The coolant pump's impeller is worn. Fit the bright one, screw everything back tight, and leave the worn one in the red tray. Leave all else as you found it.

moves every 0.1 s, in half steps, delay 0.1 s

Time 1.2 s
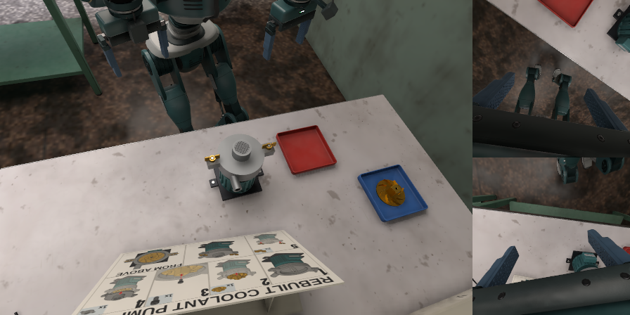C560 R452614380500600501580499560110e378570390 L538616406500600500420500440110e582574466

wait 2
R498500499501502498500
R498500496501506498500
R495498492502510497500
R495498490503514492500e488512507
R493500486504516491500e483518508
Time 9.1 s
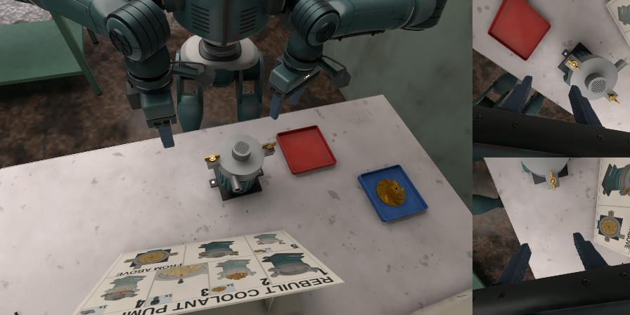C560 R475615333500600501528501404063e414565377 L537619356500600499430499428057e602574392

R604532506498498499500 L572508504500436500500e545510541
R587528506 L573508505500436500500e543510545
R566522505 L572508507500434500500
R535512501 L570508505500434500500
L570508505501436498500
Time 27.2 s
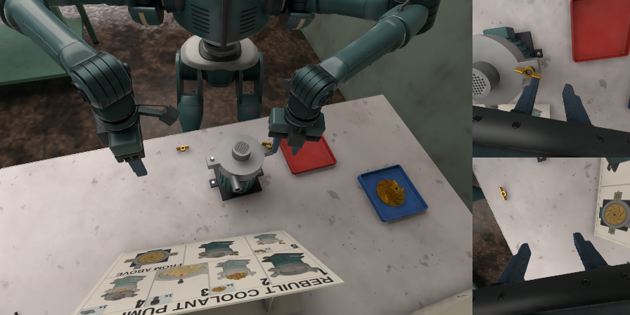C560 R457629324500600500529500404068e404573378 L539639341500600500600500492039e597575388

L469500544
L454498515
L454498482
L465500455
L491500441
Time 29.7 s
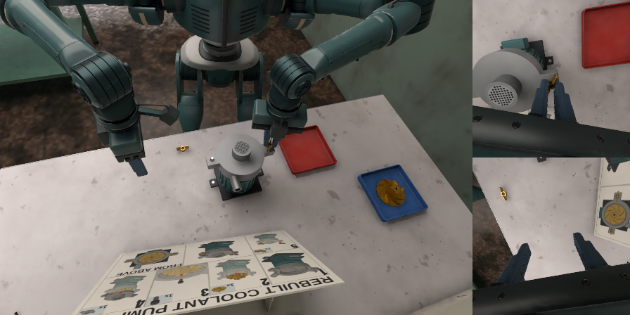C560 R457629325500600500529500404068e404573378 L529638344500600500600500492007e591573385

hold
hold
L502480508500502500500
L503462521500510500500
L504466553500532500500
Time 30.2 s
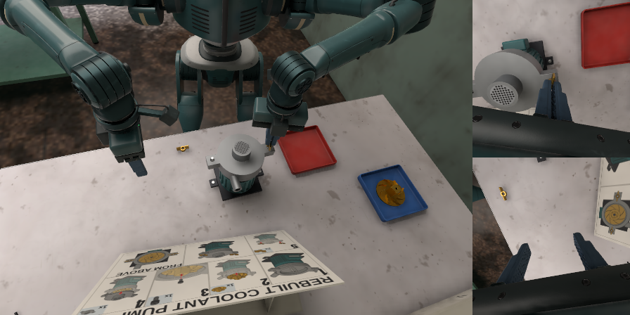C560 R457629324500600500529500404068e404573378 L530636345500600500600500491003e592573386

R503500502 L505488580502552501500
R524500506 L509512592502564501500e544502528
R550502511 L510528590502566501500
R574502518 L510550580502566501500
R589504520 L507570567502566501500
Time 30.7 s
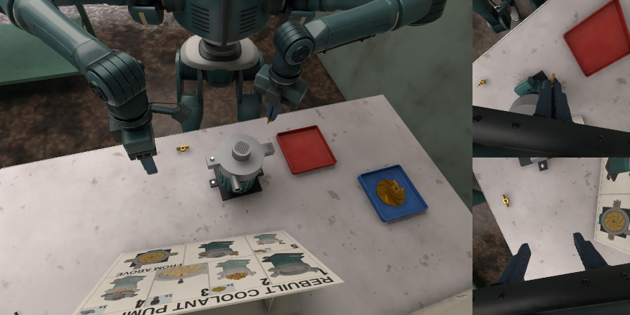C560 R464629326500600500529500404068e406572377 L532637365500600500583500444003e600572392

R599504524 L506582557500566500500
R601502525e570486481 L505584551500564500500
R599502524 L504580545500562500500e504536491
R599502524 L504574538502554501500e499532490
R599504524 L502564525502534501500
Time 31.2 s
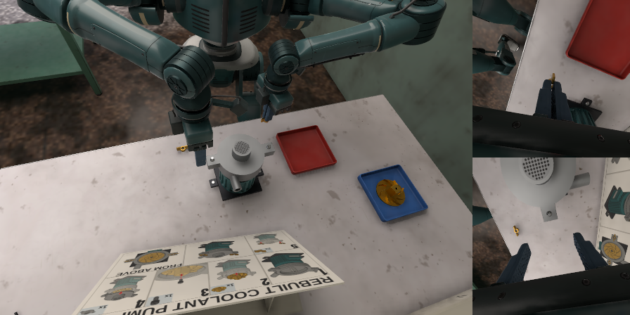C560 R489630333500600500529500404068e423570372 L533658379500600500539500408003e605582391

R597504523 L503554514500514500500
R585512520 L501548506
R569522519 L501546503
R543536511 L499544502500500500500
R523544505 L500538500
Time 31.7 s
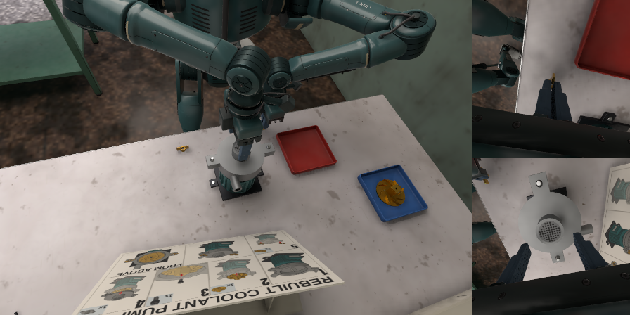C560 R511634338500600500529500404068e441571369 L533672382500600500529500404003e604590388

R507546500 L500524500
R503540499
R500524500
hold
hold
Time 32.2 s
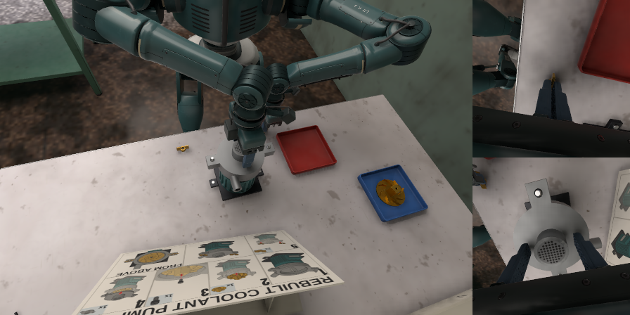C560 R513643339500600500529500404068e444576367 L533675382500600500528500404003e603593387

hold
R501500498500500500460 L500502500500500500519
R501500498500500500460
R500500500500500500460
R499500502500500500460
R500500500500500500460
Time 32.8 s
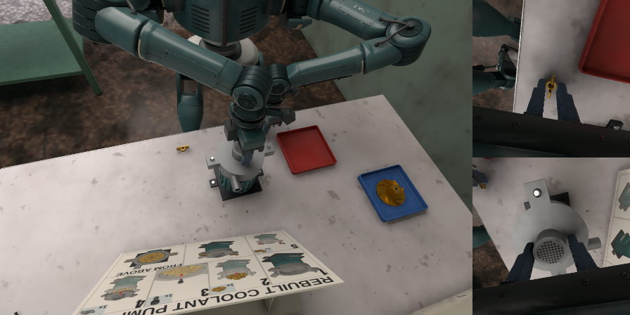C560 R513643339500600500529500404047e444576367 L533676382500600500528500404022e603593387

R500500500500500500490
R500496500500500500490 L500496500
R500474500500500500490 L500474500
R494452498 L501446498
R469446496 L510420492e517452525
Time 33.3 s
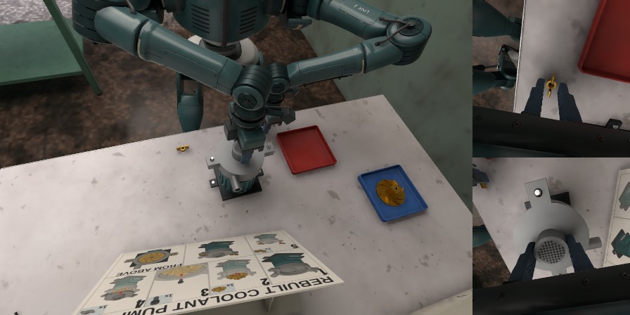C560 R513642339500600500529500404046e444575368 L533674382500600500528500404022e603592388

R441460492 L523410484500500500520
R415476487e429482511 L542416472
R402490486e417490513 L561428461
R394496486e413496517 L573434454
R394500486e415502521 L573436454
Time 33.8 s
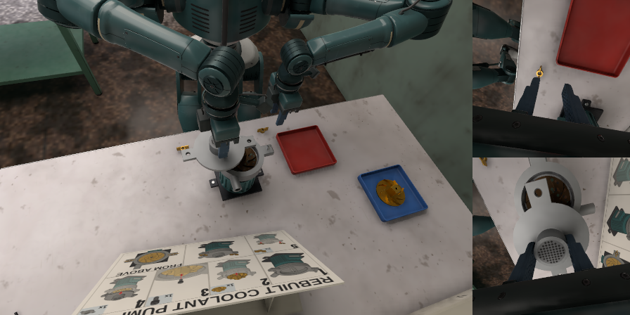C560 R496633336500600500529500404046e429570370 L542653376500600500528500404041e612582399

R393502485 L573434454
R394508486 L573434454
R402526486 L573436454
R411548487 L569440457
R430572490 L557450463
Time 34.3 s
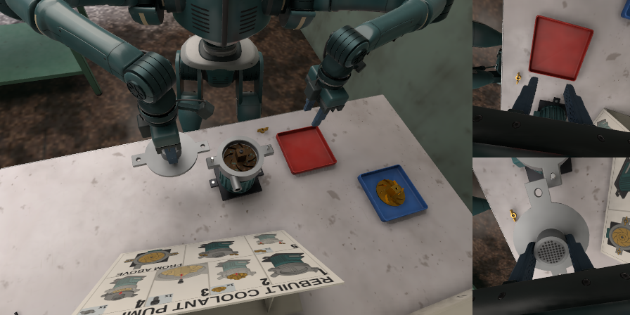C560 R469636332501600500529500404046e408573376 L561636364500600500528500404042e620581411

R449588493e472536503 L544462474
R466598494e486536496 L523480486
R470596495 L508494495
R478584497
R487570498
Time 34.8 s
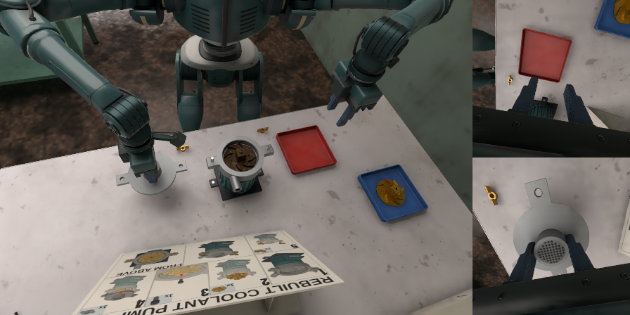C560 R456658330500600500529500404046e400583377 L570627359500600500528500404042e621581414

R494556498
R496550499
R498544499
R500538500
R502522501
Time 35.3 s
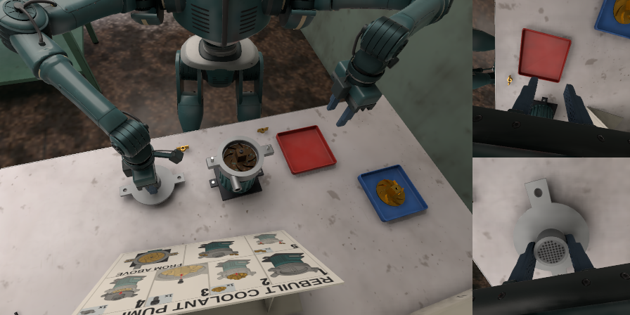C560 R454674330501600500529500404046e400591375 L570627359500600500528500404042e621581414

L502500501
R500502500
hold
R500504500500500500520
hold
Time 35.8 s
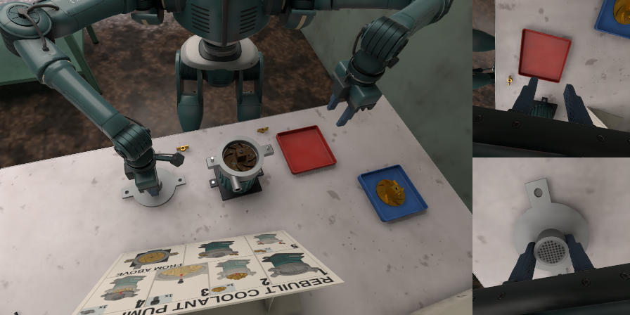C560 R454677330500600500529500404046e400592375 L570627359500600500528500404042e621581414

hold
hold
R500496500
R500474500
R502450501
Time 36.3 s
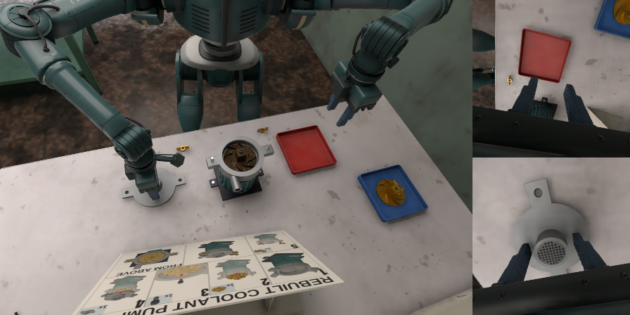C560 R454677330500600500529500404066e401593374 L570627359500600500528500404042e621581414

R506432502e500462507
R515424503500500500460
R533416505500502500460
R548414507500502500461
R557412508
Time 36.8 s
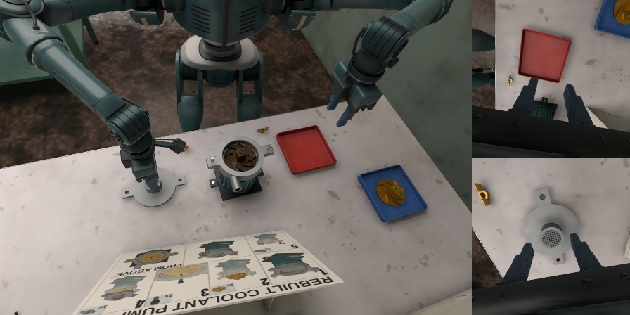C560 R456662330500600500529500404058e401584376 L570627359500600500528500404042e621581414

R561412509
R567418510502502501500
R574428510
R585446513e564466487
R594462514e572472485
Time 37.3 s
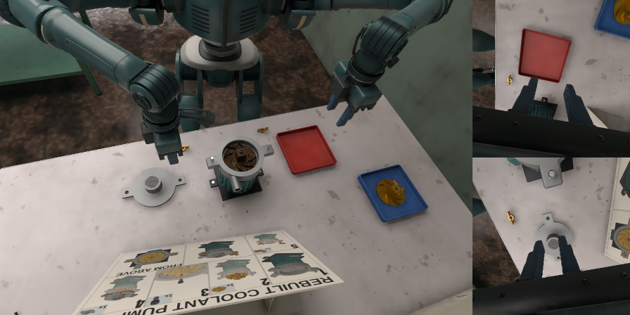C560 R474638333500600500527500404023e412574374 L570627359500600500528500404042e621581414

R601480514500502500500e580484483
R604492513e585494484
R601500514
R597500513499502497500
R581502512
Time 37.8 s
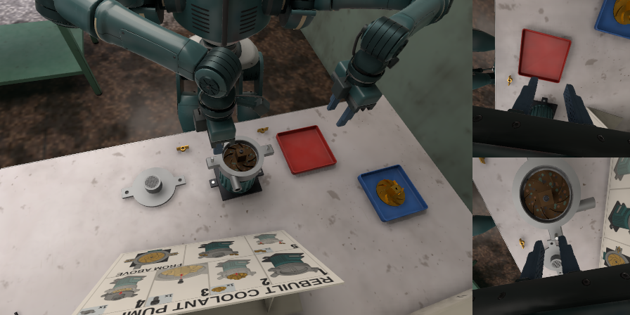C560 R500633337499600500526501403023e433570370 L570627359500600500528500404042e621581414

R558500509
R530500505
hold
R501500498500500500500
hold
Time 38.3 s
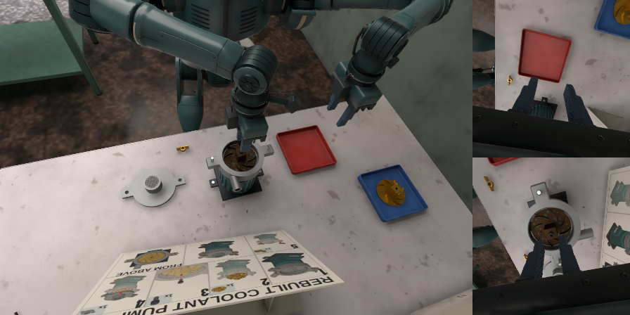C560 R513633339500600500525500403023e444571369 L570627359500600500528500404042e621581414

L500500500
R499504502500500500496
R497522501
R498540499
R501544498
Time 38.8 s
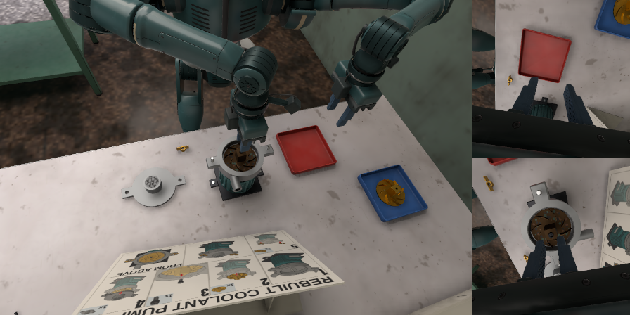C560 R513635339500600500525500403019e444572369 L570627359500600500528500404042e621581414

R500536500
R500522500
hold
hold
R500498500500500500480
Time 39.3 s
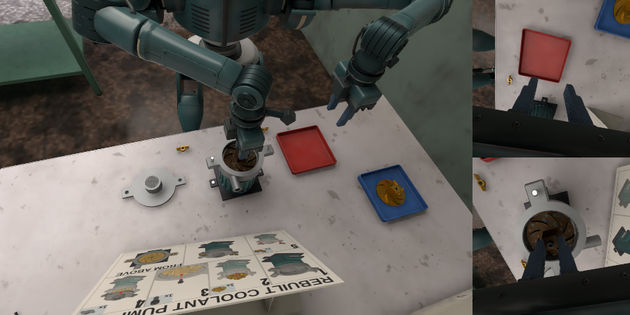C560 R512642339500600500525500403019e444576367 L570627359500600500528500404042e621581414

hold
hold
hold
R501500498498492499500
R501500498498454499500
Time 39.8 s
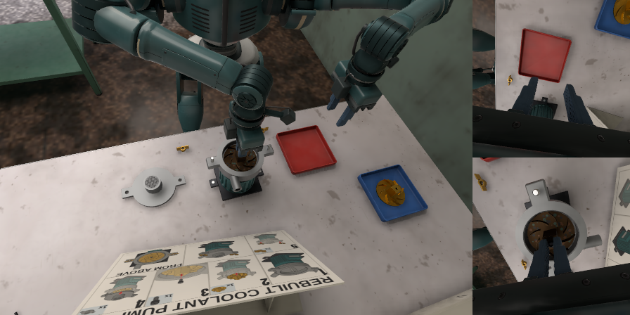C560 R512642339500600501525501403009e444576367 L570627359500600500528500404042e621581414

R501500498500414500500e497508498
R501500498500392500500
R501500498500394500511
R499500497500430500500
hold
